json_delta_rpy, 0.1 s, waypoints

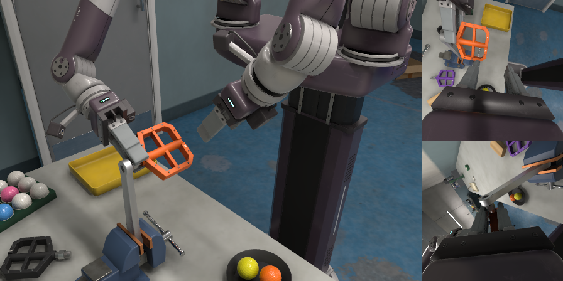R 529 19 255, -2 86 -51, -20 -50 -84, 23. L 413 103 314, 0 -64 -77, -100 0 0, 55. Base. Camera 816 496 614, -60 -62 -51, -72 69 1

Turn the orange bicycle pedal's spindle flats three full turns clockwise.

{"right": {"position": {"x": 0.7, "y": -0.9, "z": -1.8}, "rotation": {"roll": 30.2, "pitch": 3.0, "yaw": -1.2}, "grip": 0.00}, "left": {"position": {"x": -0.3, "y": 0.0, "z": 0.1}, "rotation": {"roll": -0.3, "pitch": 0.2, "yaw": -0.4}}, "base": {"forward": -0.2, "left": -0.1, "turn_left": 0.0}}
